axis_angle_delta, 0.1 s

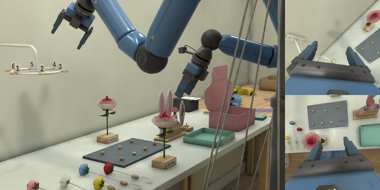R 312 -139 1040, 47 1 -88, 3 -100 0, 70. L 648 118 1245, 68 -14 -72, -67 -52 -53, 94. Base. Camera -385 1310 1296, 51 -84 -16, -86 -52 0

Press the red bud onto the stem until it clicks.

done
